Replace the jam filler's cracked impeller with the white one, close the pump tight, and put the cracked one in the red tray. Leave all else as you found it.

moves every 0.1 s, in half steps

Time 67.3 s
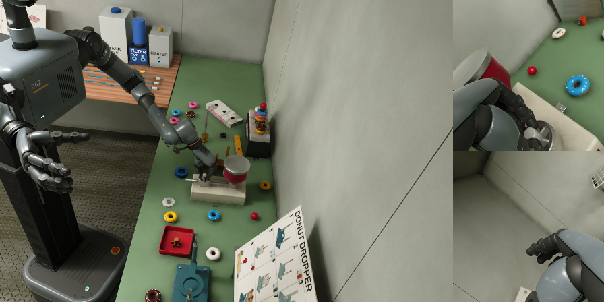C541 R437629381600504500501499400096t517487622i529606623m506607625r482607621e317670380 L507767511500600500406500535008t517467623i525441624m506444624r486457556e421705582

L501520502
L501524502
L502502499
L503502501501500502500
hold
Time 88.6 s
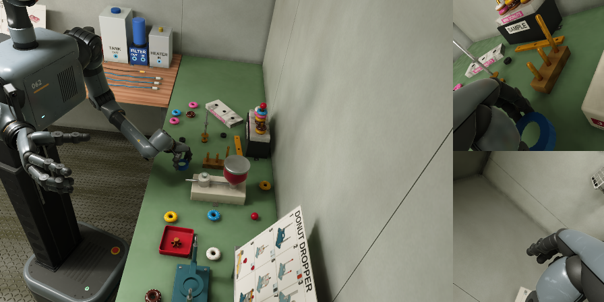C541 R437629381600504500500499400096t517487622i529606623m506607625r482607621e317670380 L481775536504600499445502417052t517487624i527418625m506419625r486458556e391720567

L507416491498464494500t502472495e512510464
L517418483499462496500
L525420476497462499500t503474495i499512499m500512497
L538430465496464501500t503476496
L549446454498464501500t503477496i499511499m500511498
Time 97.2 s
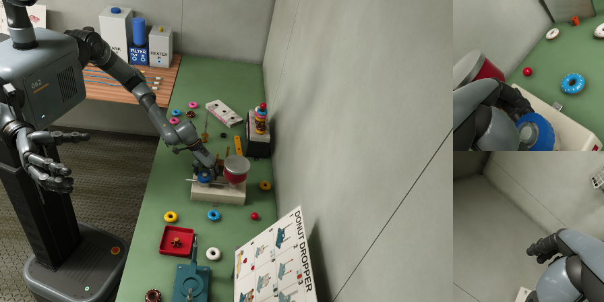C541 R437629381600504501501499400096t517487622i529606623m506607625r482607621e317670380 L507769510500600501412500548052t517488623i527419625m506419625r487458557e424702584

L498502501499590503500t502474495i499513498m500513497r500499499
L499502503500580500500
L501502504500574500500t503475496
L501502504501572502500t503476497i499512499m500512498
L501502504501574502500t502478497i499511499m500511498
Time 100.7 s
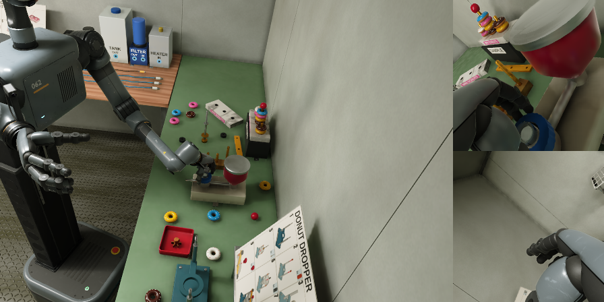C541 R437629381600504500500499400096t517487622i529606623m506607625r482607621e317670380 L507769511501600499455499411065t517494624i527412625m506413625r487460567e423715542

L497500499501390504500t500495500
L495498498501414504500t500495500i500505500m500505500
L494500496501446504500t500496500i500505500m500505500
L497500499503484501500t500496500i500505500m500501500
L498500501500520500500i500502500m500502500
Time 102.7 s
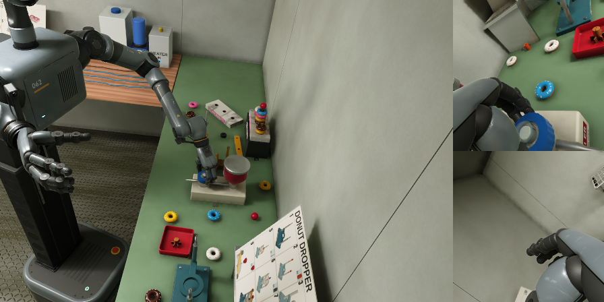C541 R437629381600504500501499400096t517487622i529606623m506607625r482607621e317670380 L507769510501600500445500584052t516488623i527419625m506419624r486458557e438685589

L499502503501566502500
L501502502501570502500t503475496i499512499m500512497
L500502500501574502500t503477497
L500502500498572501500t502485499i499508500m500508499
L497502499498558501500t500496500i500502500m500502500
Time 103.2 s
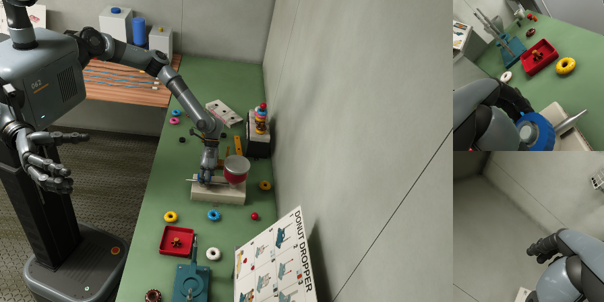C541 R437629381600504500500499400096t517487622i529606623m506607625r482607621e316670380 L507769511501600500508500600052t517488624i527419625m506419624r486458557e448681579

L497502499501536502500t499500500i500499500m500499500
L497502499501502502500t499501500i500499500m500498500
L498502501501470502500t499501500i500498500m500498500
L498502501500444500500t500501500i500497500m500497500
L501500502500430500500t501506500i501494500m500494500r500501502
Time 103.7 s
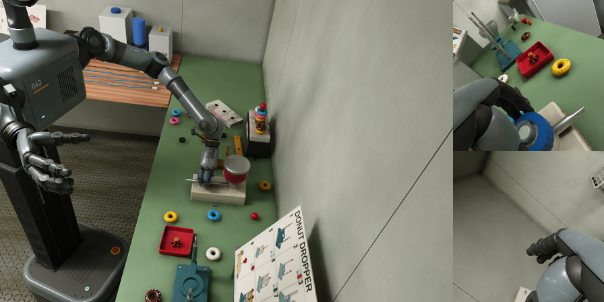C541 R437629381600504500501499400096t517487622i529606623m506607625r482607621e317670380 L507769511500600501507499600057t516490624i527417625m506416625r486458557e447681581

L500500500500428500500t501505500i500496500r500501505
L499500498500430500500m500497500r500501505e464512535
L499498496497432499500r500501506
L498498494497432499500r500501505
L500498494499424498500r500501504e432582495
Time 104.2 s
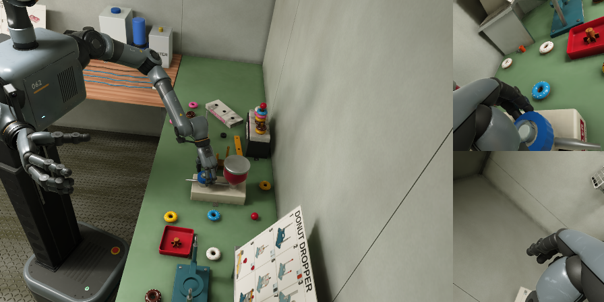C541 R437629381600504501501499400096t517487622i529606623m506607625r482607621e317670380 L507769510499600500439499579066t517495624i527412625m506412625r487460564e437686589

L502498499499414498500t500499500
L503498503499404498500r500500501
L505498502501394497500
L503500503502388499500
L503500501502388499500e480558399
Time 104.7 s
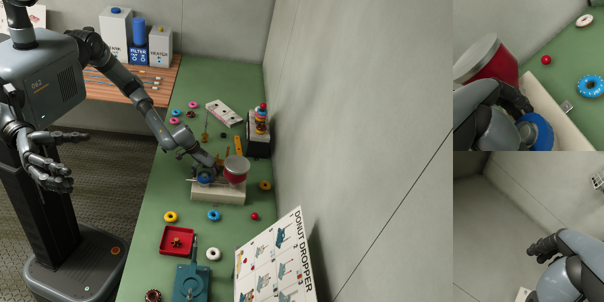C541 R437629381600504500500499400096t517487622i529606623m506607625r482607621e317670380 L507769510499600499401499511066t517495624i527412625m506412625r487460566e420710575

L503498501502388499500
L501498502502388499500
L499500503503388501500e524510380
L498500501503388501500e542490389
L500500500503388501500t500495500i500505500m500506500
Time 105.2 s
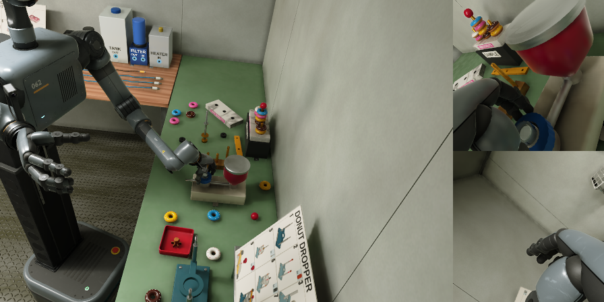C541 R437629381600504500500499400096t517487622i529606623m506607625r482607621e317670380 L507769510500600499441499420066t517494624i527412625m506412625r487460566e424715545

L500498500501388502500t500489500i499511500m500511500
L496500500501404502500t500488500i499511500m500512500
L493500498501434504500i500503500m500503499
L493500498501462502500t502478497i499508499m500510497r500500497
L493500498501484502500t503464491i499516497m500517495
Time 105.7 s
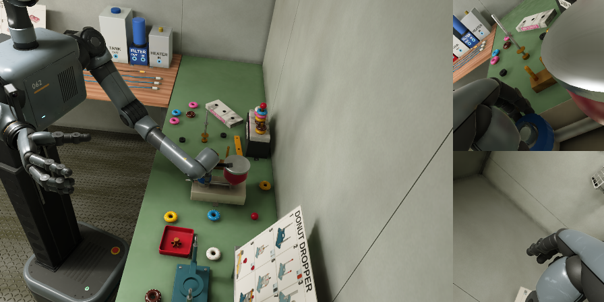C541 R438629381600504500500499400096t517487622i529606623m506607625r482607621e317670380 L508769510501600500520500402052t517487624i527419625m506418625r487460566e434706525

Lt503462490i499518497m500519495r500500497
Lt503460488i498522496m500523494r500500497
Lr500500497
L494500500501508502500r500500497
L494500500501522502500t503461488i498521496m500522494r500500497
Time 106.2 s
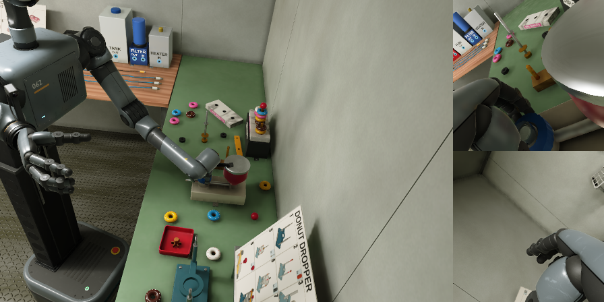C541 R438629381600504500500499400096t517487622i529606623m506607625r482607621e317670380 L508769510501600500519500402050t517486624i527420625m506418625r487460561e434706525

L496500500501550502500t503464490i498520497m500521495e476528545
L496502501501582502500t502466491i499518497m500520495r500499498
L496502501500602500500t502469492i499517497m500519495
L496502501502608499500t502470493m500518496r500499499
L496502501502610499500t502471494i499515498m500517496r500499499e465512618
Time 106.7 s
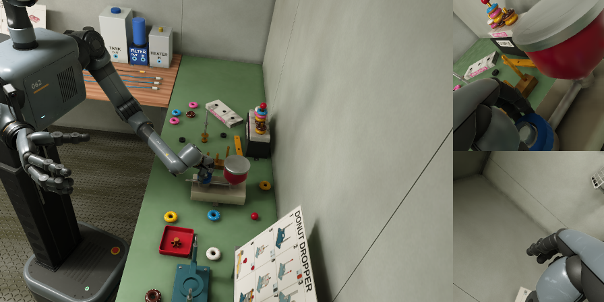C541 R437629381600504500501499400096t517487622i529606623m506607625r482607621e317670380 L508769510500600499456500410050t517486624i527420625m506418625r487459558e424715545

L497502503503610501500r500499499
L497502503503612501500r500499499
L500502504500610500500e494466615
L500502504500610500500t502468493i499516498m500518496
L500504504500610500500t502465491i499518497m500519495
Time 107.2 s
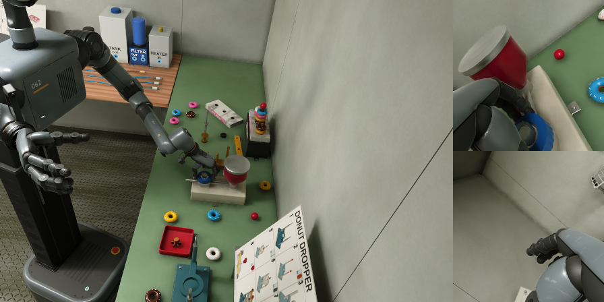C541 R437629381600504501501499400096t517487622i529606623m506607625r482607621e317670380 L507769510499600500400499493051t517486624i527420625m506418625r486457557e422708576

L501502504499594498500t503464491m500520495e535432572
L502502506499570498500
L503502503500552500500
L503502503500546500500
L503502503500546500500
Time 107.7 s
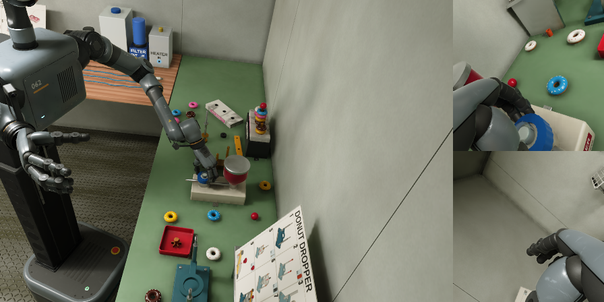C541 R437629381600504500501499400096t517487622i529606623m506607625r482607621e317670380 L507769510500600501424500564050t516486624i527420625m506418625r486457556e431693588

L503504503500546500500
L503504503500546500500
L503504503500546500500t502465491m500519495
L503504503500546500500
L503504503500546500500
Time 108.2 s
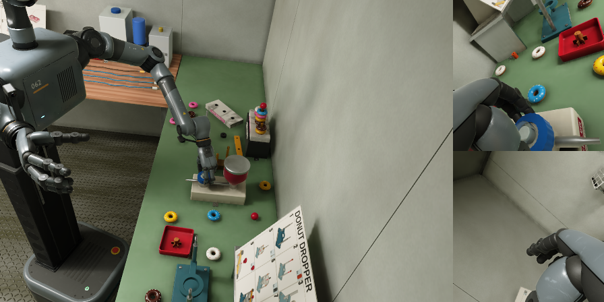C541 R437629381600504500500499400096t517487622i529606623m506607625r482607621e317670380 L507769510500600500457500590050t519487624i527420625m506419625r486457556e443679588

L501504502500548500500
L500504500500550500500t496466491m500517495
L498502501501550502500
L497502499499552503500t491466491i499519497
L497502499498546501500
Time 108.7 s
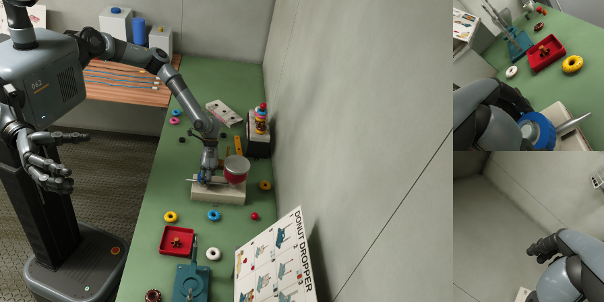C541 R437629381600504500500499400096t517487622i529606623m506607625r482607621e317670380 L508769511500600500496500600049t527486623i527419625m506421624r486457556e448679581

L498500501500486500500t486466491i499520497
hold
Lt486465491i499519497
hold
hold
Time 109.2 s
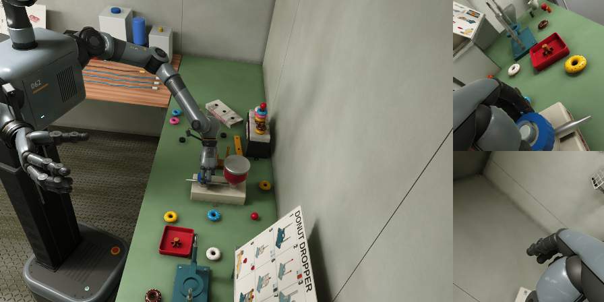C541 R437629381600504500500499400096t517487622i529606623m506607625r482607621e317670380 L507769511500600501488499599050t522486624i527419625m506419624r486457556e447679583

Lt493479496i500512499m500511498
Lt499496500i500502500m500502500
Lt500501500i500499500m500499500
Lt499501500i500499500m500498500
Lt498501500i500498500m500498500
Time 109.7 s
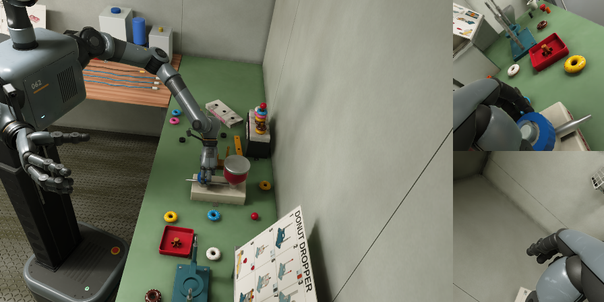C541 R437629381600504500500499400096t517487622i529606623m506607625r482607621e317670380 L507769511500600501489499599054t524488624i527417625m506418625r486457556e447679583

Lt498502500i500498500m500498500
Lt496509500i501493500m500493500r500501503
Lt494509500m500493500r500502506
Lt496505500i500496500m500496500r500502507
Lt497500500i500501500m500501500r500501506
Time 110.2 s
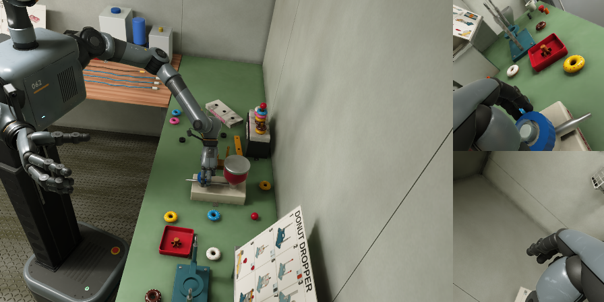C541 R437629381600504500500499400096t517487622i529606623m506607625r482607621e317670380 L508769511500600500490500600070t518496624i528410625m506410625r487459562e447679583

L500492500t499504500i500496500m500496500r500500504
L500472500t499510500i501491500m500490500
L498458501499496498500
L494458500496486495500r500500501
L489464500493478492500
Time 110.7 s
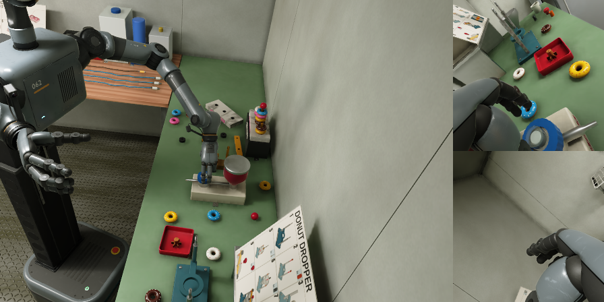C541 R437629381600504500501499400096t517487622i529606623m506607625r482607621e317670380 L507762511502600499486501599088t517506624i528401625m506401625r487459566e446675587

L482468498490472491500
L475472496488468490500
L469478492488468490500
L465480487486470490500
L465480485486470490500
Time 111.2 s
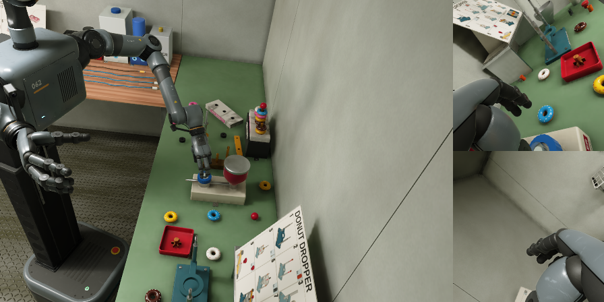C541 R437629381600504501501499400096t517487622i529606623m506607625r482607621e317670380 L501754509513599491460513590089t517506624i528401625m506401625r487460567e435673598

L465482487487470488500
L467484491489468487500
L467484493490466489500
L470486494488468490500
L469488492488468490500
